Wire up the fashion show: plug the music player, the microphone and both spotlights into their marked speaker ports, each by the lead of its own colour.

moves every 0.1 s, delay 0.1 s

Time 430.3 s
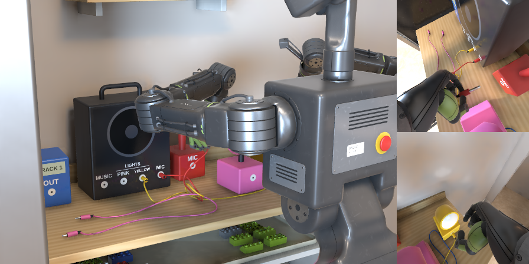C515 R568599701458589517551508586013t517527607i517567608m506544575r490540566l479540559e649572673 L504623672526586544574452548001t517465606i519443608m507455562r490457555l478458551e473581598

R499500499 L500500498t504486494
R499505499e500507500 L500505498e501506501
R500513498e500515500 L499513498e501514501
R500519498e501521500 L499519498e501521501
R500523499e501522500 L500522499e501523501
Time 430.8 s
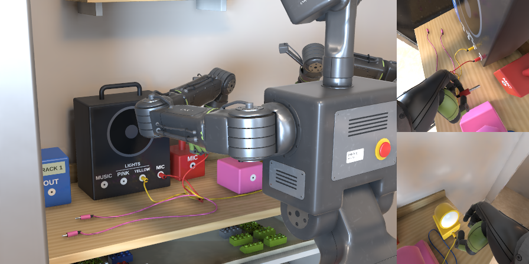C515 R568604701458589517551508586013t517527607i517567608m506544575r490540566l479540559e649575673 L504628672526586544574452548002t518466606i519443608m507455562r490457555l478458551e473584598

R500526498e501525500 L500526499e501525501
R499523498e500524500 L500524499e501524501
R499521498e500523500 L500521498e501523501
R499521499e500523500 L500522498e501523501
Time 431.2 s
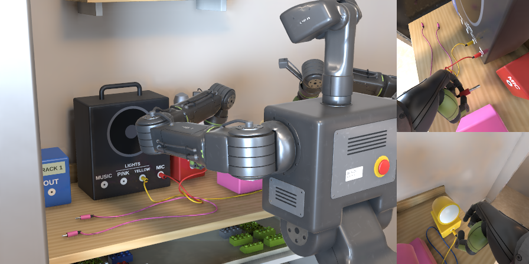C515 R568614701458589517551508586013t517527607i517567608m506544575r490540566l479540559e649585673 L504638672526586544574452548002t518466606i519443608m507455562r490457555l478458551e473594598

R500521499e500523500 L499521499e501523501
R500521498e500523500 L499520499e501522501
R500518498e500522500 L500518499e501521501
R500512499e499519500 L500513498e501517501
